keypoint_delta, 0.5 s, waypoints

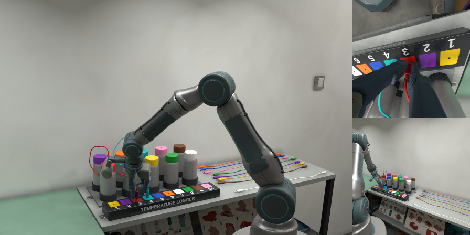R -146 625 1340, -1 94 33, -100 -2 3, 11. Base. Camera 691, 1 22 98, 100 -3 0

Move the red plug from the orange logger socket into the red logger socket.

R501513499489500500512500500 B500500500
